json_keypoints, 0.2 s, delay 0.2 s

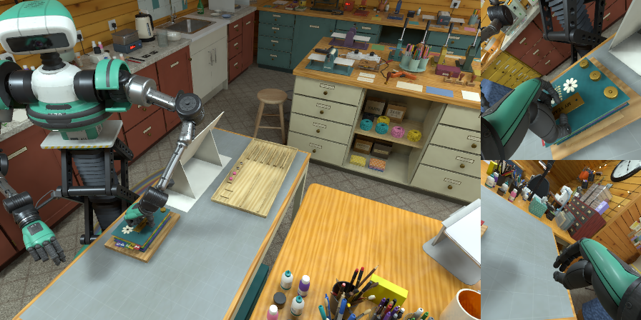R 520 77 128, 31 27 -91, 66 62 41, 4, tips 15 37 124, 23 56 126, 6 56 126, -10 40 66, -21 39 60. L 347 296 76, 1 1 -100, 44 90 2, 13, tips 18 -27 107, 18 -65 108, 6 -45 64, -10 -42 57, -22 -41 52. Base. Camera 1126 609 977, -79 5 -61, 5 100 1
{"right": {"points": [482.7, 44.5, 237.1, 512.6, 69.5, 123.0, 528.3, 84.3, 132.8], "thumb": [14.6, 37.3, 124.5], "index": [23.4, 55.8, 125.5], "middle": [6.2, 56.3, 125.6], "ring": [-9.9, 40.3, 66.1], "little": [-21.2, 39.2, 59.9]}, "left": {"points": [345.5, 294.9, 196.5, 354.3, 311.0, 76.8, 339.9, 281.8, 76.2], "thumb": [18.4, -27.4, 106.8], "index": [17.9, -65.1, 107.8], "middle": [6.2, -44.8, 64.2], "ring": [-9.7, -41.8, 57.5], "little": [-21.6, -41.2, 52.3]}, "base": [0.0, 0.0, 0.000]}

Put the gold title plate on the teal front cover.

{"right": {"points": [482.6, 44.9, 237.2, 512.6, 69.6, 123.1, 528.3, 84.4, 132.9], "thumb": [14.6, 37.1, 124.6], "index": [23.4, 55.1, 125.5], "middle": [6.2, 55.5, 125.5], "ring": [-10.0, 40.6, 65.7], "little": [-21.3, 39.3, 59.5]}, "left": {"points": [344.9, 294.2, 183.5, 352.8, 308.6, 63.8, 340.1, 282.8, 63.3], "thumb": [18.4, -29.6, 105.7], "index": [17.7, -62.3, 106.7], "middle": [6.2, -44.8, 64.1], "ring": [-9.8, -42.0, 57.2], "little": [-21.3, -41.2, 52.4]}, "base": [0.2, -0.1, 0.000]}
